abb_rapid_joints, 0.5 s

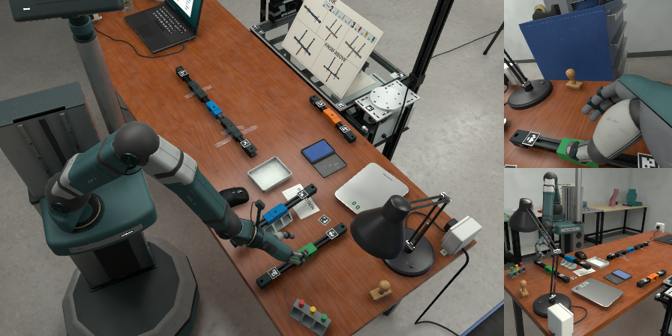R joints -58 39 115 -31 67, 365 554 109, -17 76 -62, 98 18 -5, 46, tips 15 17 124, 21 77 125, 4 77 125. Torso joints 548. Base. Camera 879 185 1277, -56 24 -79, 39 92 0
MoveAbsJ [-57.8,38.6,114.8,-31.5,67.0], vmax, fine, tool0;
g_MoveTo 45.5;
Set_thumb [15.3,16.7,124.1];
Set_index [21.1,77.3,125.3];
Set_middle [4.1,77.0,125.3];
Set_torso [548.4];
Set_base [0.0,0.0,0.0];

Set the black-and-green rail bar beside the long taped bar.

MoveAbsJ [-57.6,44.1,112.0,-32.0,64.3], vmax, fine, tool0;
g_MoveTo 45.3;
Set_thumb [15.2,17.0,124.2];
Set_index [21.0,78.2,125.4];
Set_middle [4.2,76.6,125.5];
